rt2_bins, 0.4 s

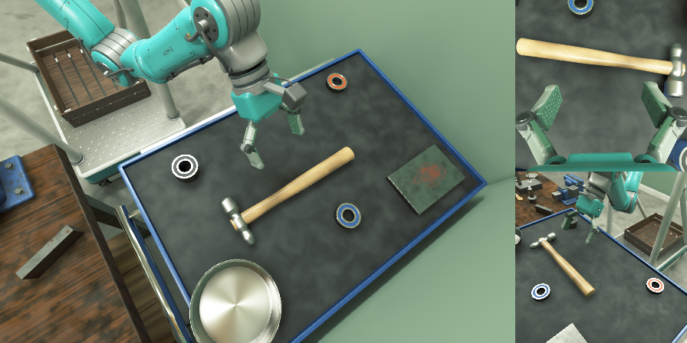R 1024 308 1045, 64 10 -76, 18 -98 3, 96. Camera 1153 128 1467, -25 27 -93, 54 83 9

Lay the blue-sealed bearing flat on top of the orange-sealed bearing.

0 189 159 132 129 131 138 0
